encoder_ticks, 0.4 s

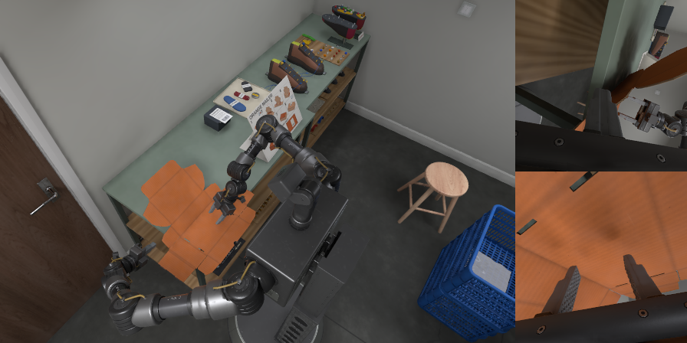R joints 83 25 -115 116 -34 -28 95, 457 -41 41, 24 48 -85, -93 35 -6, 58. L joints 69 43 -110 65 -7 53 -39, 587 236 30, 6 -91 -42, 2 -42 91, 0. Torso joints 744. Base. Camera -88 520 1443, 31 -52 -80, -81 -58 6
2994,2337,741,3373,1660,1726,3132,58,2834,2537,797,2787,1968,2647,1607,0,744,0,0,2048

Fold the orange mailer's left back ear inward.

3052,2251,732,3237,1566,1940,3031,58,2832,2536,798,2783,1968,2649,1608,0,744,0,0,2048
